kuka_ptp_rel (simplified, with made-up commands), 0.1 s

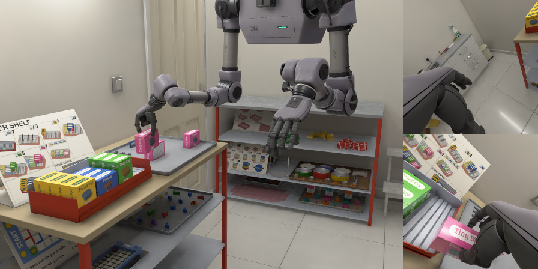R joints -8 4 105 -33 -92 72, 355 -393 187, -8 -2 -100, 25 -97 0, 24, tips 15 20 124, 23 72 125, 5 45 63, -12 42 56, -28 40 51. L joints -13 3 133 2 -82 2, 380 280 269, 0 0 -100, -100 0 0, 96, tips 15 12 123, 26 -105 124, 5 -106 125, -16 -106 122, -40 -102 103. Torso joints 737. Base. Camera 1239 848 558, -67 -70 -25, -72 70 -1

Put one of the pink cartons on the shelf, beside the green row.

R: PTP_REL {A1 3.76, A2 -1.04, A3 -2.69, A4 -1.24, A5 -0.93, A6 -1.34}
R: GRIP(8.7)
L: PTP_REL {A1 -0.09, A2 0.03, A3 0.05, A4 0.01, A5 0.02, A6 0.02}
